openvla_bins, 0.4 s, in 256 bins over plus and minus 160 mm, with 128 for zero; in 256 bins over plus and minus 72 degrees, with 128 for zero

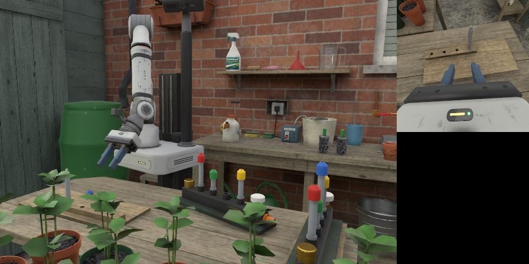R -287 101 1010, -40 75 -52, -85 -9 52, 40. Camera 373, 1 -99 -15

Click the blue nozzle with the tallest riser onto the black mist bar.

96 155 137 128 135 129 92
